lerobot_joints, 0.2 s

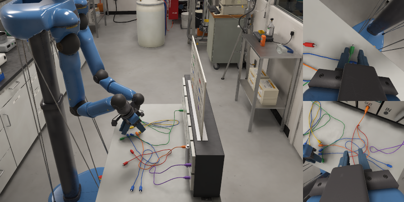R joints 39 -6 126 28 -103 -54, 407 -353 220, 45 21 -87, 42 -91 0, 28. L joints -44 17 68 27 -98 -114, 303 -140 61, -47 -18 -87, -37 93 1, 28. Torso joints 831. Base. Camera 366 -1627 1094, 7 87 -49, 100 -9 -3
{"right_j1.pos": 39.3, "right_j2.pos": -6.4, "right_j3.pos": 125.7, "right_j4.pos": 27.6, "right_j5.pos": -103.5, "right_j6.pos": -53.8, "right_grip.pos": 29, "left_j1.pos": -44.0, "left_j2.pos": 17.2, "left_j3.pos": 67.7, "left_j4.pos": 27.2, "left_j5.pos": -97.8, "left_j6.pos": -113.8, "left_grip.pos": 29, "t1.pos": 830.9, "forward.pos": 0.0, "left.pos": 0.0, "turn_left.pos": 0.0}

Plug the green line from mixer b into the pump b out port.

{"right_j1.pos": 39.3, "right_j2.pos": -6.4, "right_j3.pos": 125.7, "right_j4.pos": 27.6, "right_j5.pos": -103.5, "right_j6.pos": -53.8, "right_grip.pos": 29, "left_j1.pos": -44.0, "left_j2.pos": 17.7, "left_j3.pos": 66.6, "left_j4.pos": 27.4, "left_j5.pos": -97.8, "left_j6.pos": -115.0, "left_grip.pos": 29, "t1.pos": 830.9, "forward.pos": 0.0, "left.pos": -0.1, "turn_left.pos": 0.0}
